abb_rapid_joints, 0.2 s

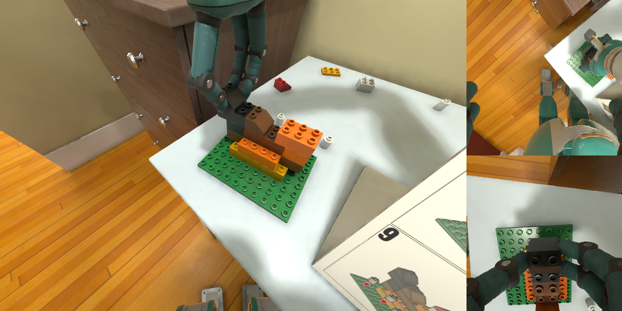R joints 99 38 -86 111 -94 76 -48, 377 -14 99, 2 1 -100, 79 -62 1, 25, tips 0 -21 144, 12 21 146, -12 21 146. L joints 109 60 -49 114 -62 111 -4, 348 132 388, 0 0 -100, 0 -100 0, 126, tips 0 75 145, 12 -74 147, -12 -74 147. Torso joints 465. Base. Head -4 54. Camera 180 -5 224, 59 -4 -81, -7 -100 0
T_ROB_R: MoveAbsJ [98.9,38.3,-86.3,110.9,-93.9,76.3,-48.4], vmax, fine, tool0;
T_ROB_R: g_MoveTo 25.2;
T_ROB_R: Set_thumb [0.0,-21.3,144.0];
T_ROB_R: Set_index [11.5,21.1,145.8];
T_ROB_R: Set_middle [-11.5,20.9,145.8];
T_ROB_L: MoveAbsJ [108.6,60.3,-49.1,113.6,-61.5,111.5,-3.8], vmax, fine, tool0;
T_ROB_L: g_MoveTo 126.1;
T_ROB_L: Set_thumb [0.0,75.1,145.4];
T_ROB_L: Set_index [11.5,-74.0,146.5];
T_ROB_L: Set_middle [-11.5,-74.1,146.5];
Set_torso [465.2];
Set_base [0.0,0.0,0.0];
Set_head [-3.8,54.1];

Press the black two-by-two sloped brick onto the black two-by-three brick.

T_ROB_R: MoveAbsJ [98.1,38.2,-87.1,111.0,-95.0,75.7,-48.1], vmax, fine, tool0;
T_ROB_R: g_MoveTo 10.5;
T_ROB_R: Set_thumb [0.0,5.0,132.4];
T_ROB_R: Set_index [11.5,0.2,138.4];
T_ROB_R: Set_middle [-11.5,-0.5,138.1];
T_ROB_L: MoveAbsJ [108.8,60.3,-49.1,113.4,-61.5,111.6,-3.8], vmax, fine, tool0;
Set_base [-0.1,0.0,0.0];
Set_head [-3.9,54.0];
